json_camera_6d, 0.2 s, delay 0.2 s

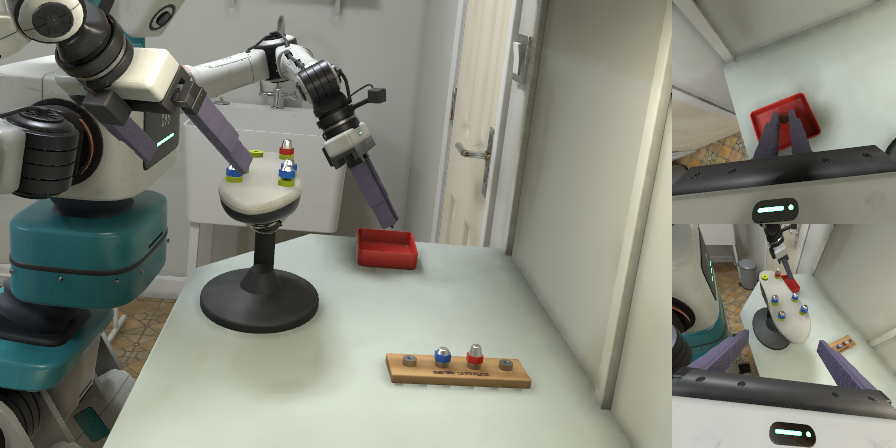R -165 -81 954, 37 47 80, 87 14 -47, 128. L 89 -10 1427, 46 88 11, -25 25 -94, 17. Base. Camera 450, 8 -96 -28
{"right": {"position": [-0.165, -0.081, 0.954], "rotation": [0.333, -0.873, 0.357, 0.869, 0.138, -0.475], "gripper": 0.128}, "left": {"position": [0.089, -0.010, 1.427], "rotation": [0.853, -0.402, -0.334, -0.249, 0.250, -0.936], "gripper": 0.017}, "base": [0.000, 0.000, 0.000]}

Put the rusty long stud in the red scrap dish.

{"right": {"position": [-0.165, -0.081, 0.954], "rotation": [0.333, -0.873, 0.357, 0.869, 0.138, -0.474], "gripper": 0.128}, "left": {"position": [0.090, -0.003, 1.430], "rotation": [0.852, -0.400, -0.339, -0.256, 0.248, -0.934], "gripper": 0.011}, "base": [0.000, 0.000, 0.000]}
